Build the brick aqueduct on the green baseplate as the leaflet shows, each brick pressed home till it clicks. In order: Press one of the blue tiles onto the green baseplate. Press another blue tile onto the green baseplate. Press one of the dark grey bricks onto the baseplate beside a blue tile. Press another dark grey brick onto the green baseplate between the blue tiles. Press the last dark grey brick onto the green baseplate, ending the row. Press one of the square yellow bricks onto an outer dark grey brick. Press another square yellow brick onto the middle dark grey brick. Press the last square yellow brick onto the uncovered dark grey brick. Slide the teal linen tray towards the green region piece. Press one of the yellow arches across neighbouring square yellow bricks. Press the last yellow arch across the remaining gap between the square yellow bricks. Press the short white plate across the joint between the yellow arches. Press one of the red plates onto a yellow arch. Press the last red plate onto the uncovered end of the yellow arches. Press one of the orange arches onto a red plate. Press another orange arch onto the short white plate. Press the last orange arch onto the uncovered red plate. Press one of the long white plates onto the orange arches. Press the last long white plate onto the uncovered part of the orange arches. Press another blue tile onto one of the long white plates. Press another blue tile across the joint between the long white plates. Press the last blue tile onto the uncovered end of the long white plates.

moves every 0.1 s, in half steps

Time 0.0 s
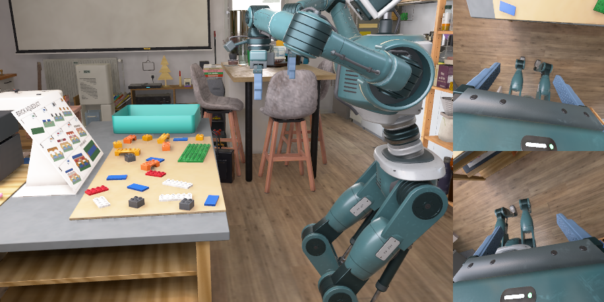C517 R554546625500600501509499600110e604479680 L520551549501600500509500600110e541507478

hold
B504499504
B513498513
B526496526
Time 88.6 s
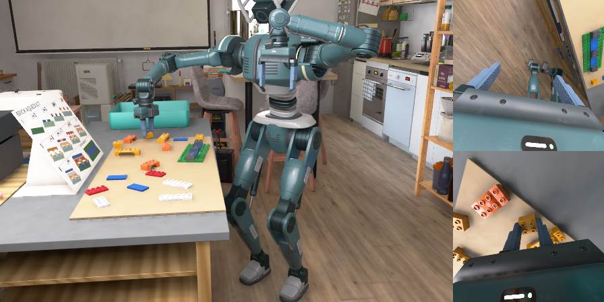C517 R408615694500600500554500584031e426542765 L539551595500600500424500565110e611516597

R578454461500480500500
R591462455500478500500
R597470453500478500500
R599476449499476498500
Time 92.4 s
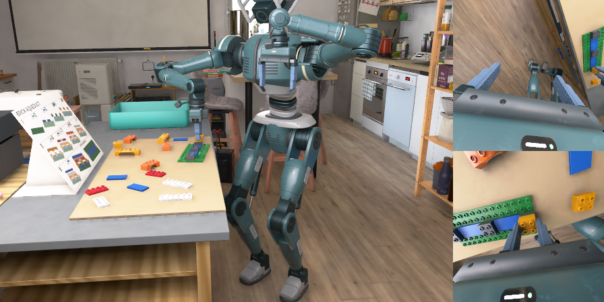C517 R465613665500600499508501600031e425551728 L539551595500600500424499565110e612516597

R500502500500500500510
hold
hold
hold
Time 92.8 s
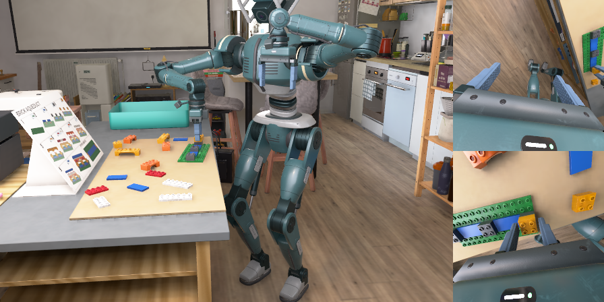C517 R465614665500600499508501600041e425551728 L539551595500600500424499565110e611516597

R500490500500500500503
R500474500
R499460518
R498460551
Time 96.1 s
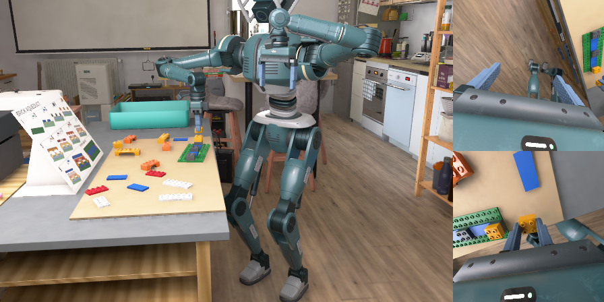C517 R464607684500600499509501600031e423547749 L539551595500600500424500565110e612516597

R498454404502498499500
R498472394
R499488388
R499504388
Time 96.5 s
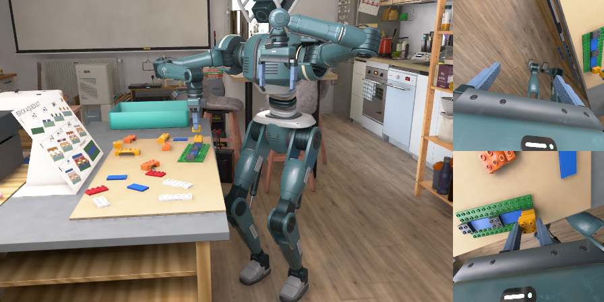C517 R464602662500600500508500600031e424546728 L539551595500600500424500565110e612516597

R498518394
R499528408
R499532426
R499532448
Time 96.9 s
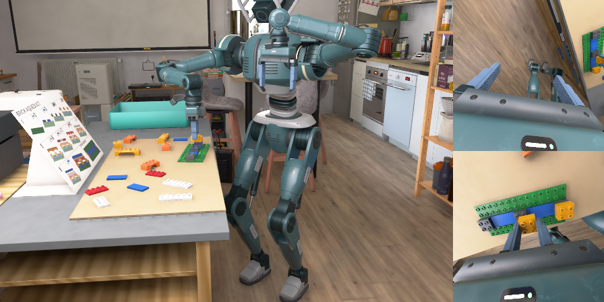C517 R463607644500600500508500600031e430549712 L539551595500600500424500565110e612516597

R497528470
R498518484
R499506496500498500500
hold
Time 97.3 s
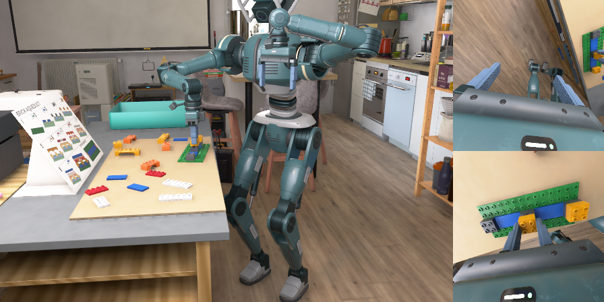C517 R463610641500600500507500600031e432550709 L539551595500600500424500565110e612516597

hold
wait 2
R497508500500502500500
R497514500
R499512498
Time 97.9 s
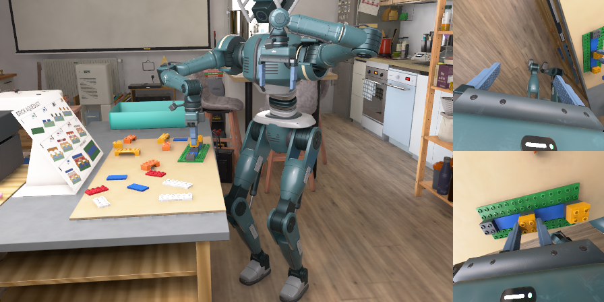C517 R462612641500600500508500600031e432551709 L539551595500600500424499565110e612516597

hold
R502502499
R501502502
R501506502
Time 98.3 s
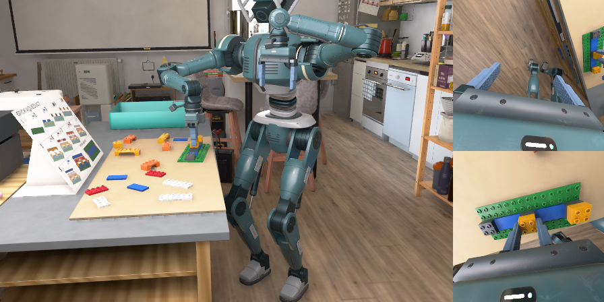C517 R463612641499600500508500600031e432551709 L539551595500600500424499565110e612516597

R500510500
R500520500
R500528500
R500526500
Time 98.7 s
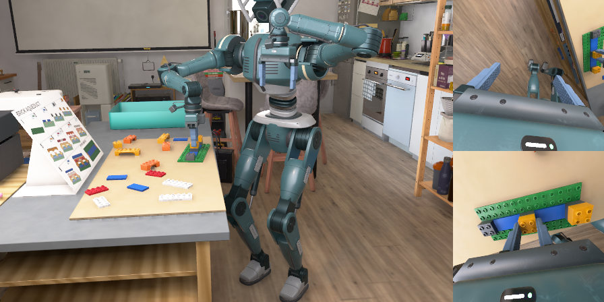C517 R463613641500600500508500600031e432552709 L539551595500600500424499565110e612516597

hold
R500514500
R500506500
R500504500
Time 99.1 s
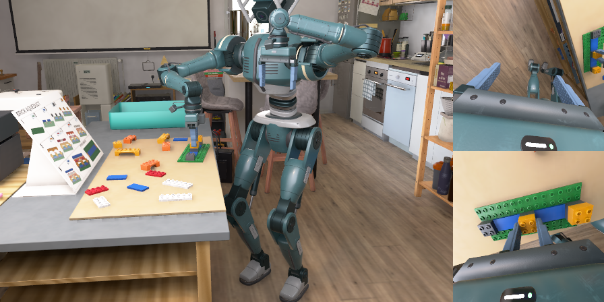C517 R463613641500600500508500600031e432551709 L539552595500600500424499565110e612516597

hold
hold
hold
R500504500499500498510
hold
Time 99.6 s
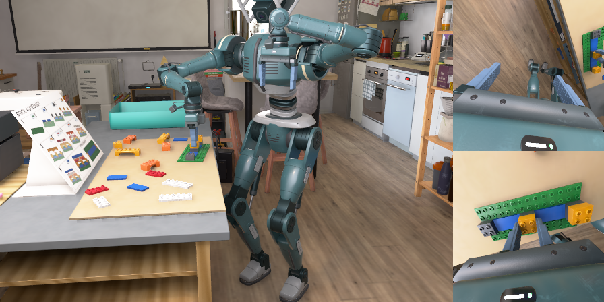C517 R463613641500600500508500600035e432552709 L539551595500600500424499565110e612516597

R500502500500500500500
hold
R500496500500500500503
R499482498
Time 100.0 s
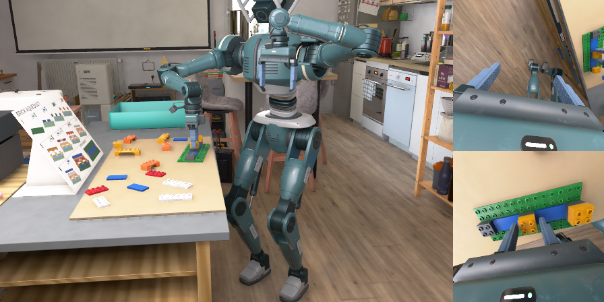C517 R463613641500600500508500600044e432552709 L539551595500600500424499565110e612516597

R493466500
R466460511500494500500
R432466523500486500500e476472541
R407476529498482501500e472472553
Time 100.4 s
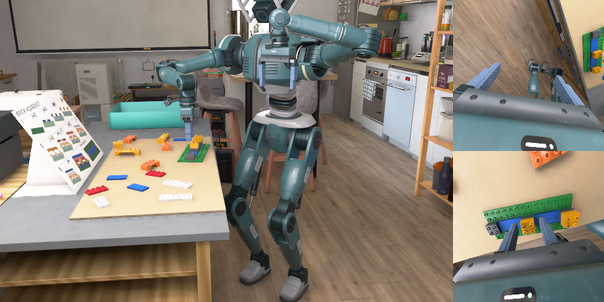C517 R456606643500600500503500600044e429547713 L539551595500600500424499565110e612516597

R398486531500480500500
R397492532500480500500
R395496533500480500500
R395500533501480502500
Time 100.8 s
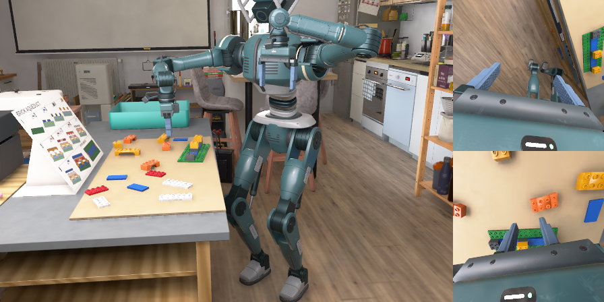C517 R431604651501600499487501599044e424544727 L539551595500600500424499565110e612516597

R395504533500480503500
R397506532498480501500
R398510534500480500500
R398514534500480500500
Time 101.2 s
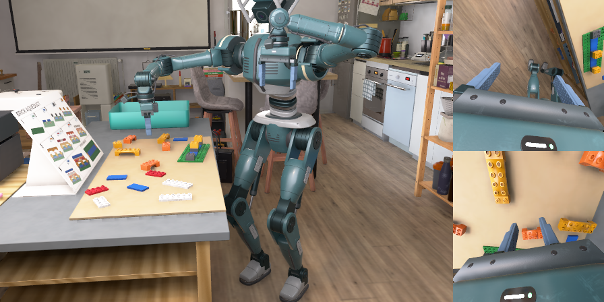C517 R412605657501600499475501597044e423543732 L539551595500600500424499565110e612516597

R400516533498480501500
R398520531500480503500
R401522531501482502500
R415524526500484500500
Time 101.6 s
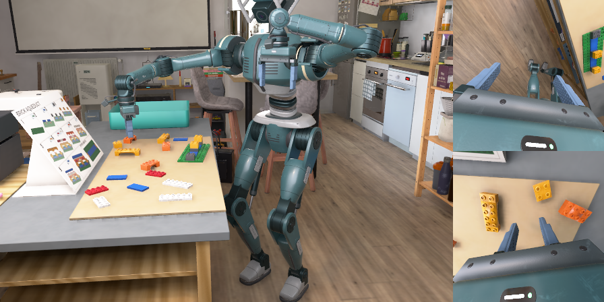C517 R391609665501600500462500592044e423544732 L539551595500600500424499565110e612516597

R431524521498486501500
R451524514500488503500
R467522510501492502500
R485512504
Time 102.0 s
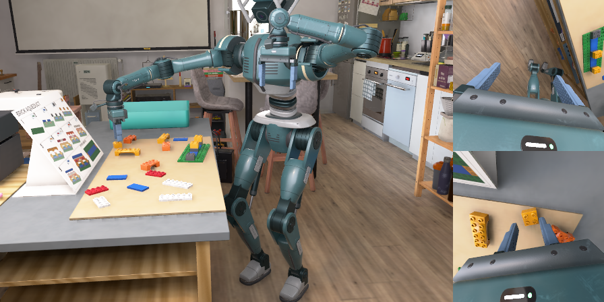C517 R380613668501600500454501589044e424546728 L539551595500600500424500565110e612516597

hold
R500500500
hold
R500502500
R498512501
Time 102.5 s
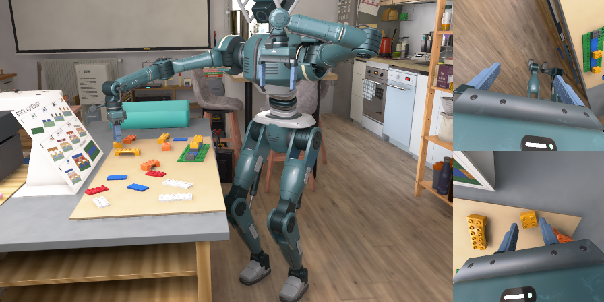C517 R379615669500600500454500589044e424547727 L539551595500600500424499565110e612516597

R497524502
R497526502
R500522500
R500512500
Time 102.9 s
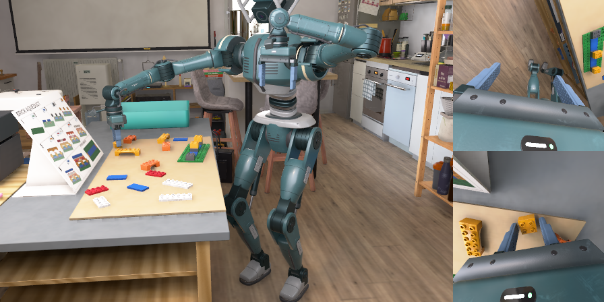C517 R379619669500600500454500589044e425549726 L539551595500600500424499565110e611516597

hold
hold
hold
R500500500500500500460
R500500500500500500460
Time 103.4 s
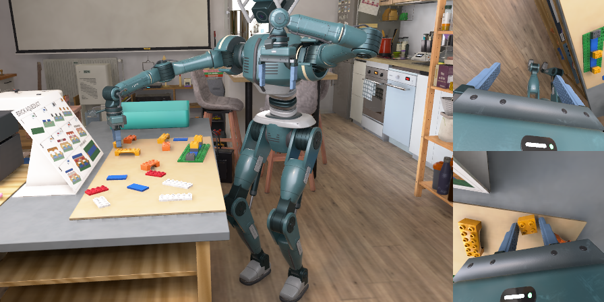C517 R379619669500600500454500589038e425549726 L539551595500600500424499565110e612516597

R500500500500500500462
hold
hold
hold
R503494498
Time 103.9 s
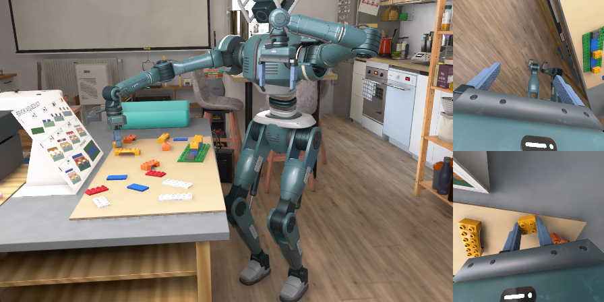C517 R379619669500600500454500589031e425549726 L539551595500600500424499565110e612516597

R510482493500502500500
R527474482500506500500
R553472468500512500500
R574472455500514500500
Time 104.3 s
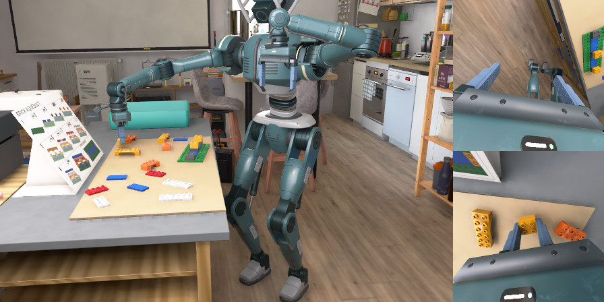C517 R387614664500600500459500591031e424547728 L539551595500600500424500565110e612516597

R582474449500516500500
R585476447499516498500
R588480447500516497500
R589482446502518499500
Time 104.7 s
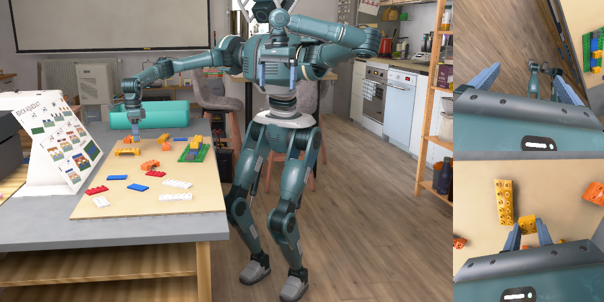C517 R404609653500600500470500595031e425546725 L539551595500600500424500565110e611516597

R589484446502518499500
R587486445500516500500e511494462
R587488445499516498500e513494458
R589492446499518498500
